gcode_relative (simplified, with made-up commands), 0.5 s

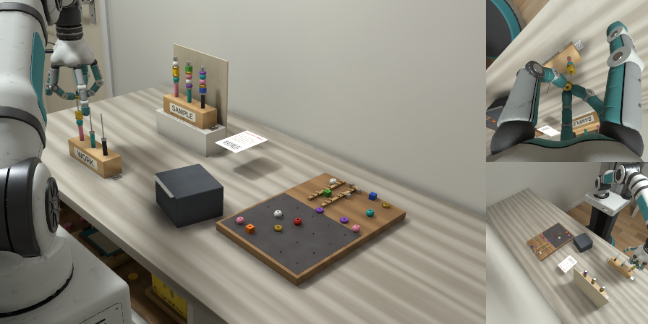R 462 569 164, 0 0 -100, 100 0 0, 13, tips 0 -14 132, 89 -29 145, 9 12 132, -9 12 132, -89 -29 145. Base. Camera -111 -565 622, 64 62 -46, 71 -70 3

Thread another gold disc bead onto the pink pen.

G91 G1 X2.6 Y6.9 Z-9.3 A-0.1 B0.1 C-0.5 S0.0
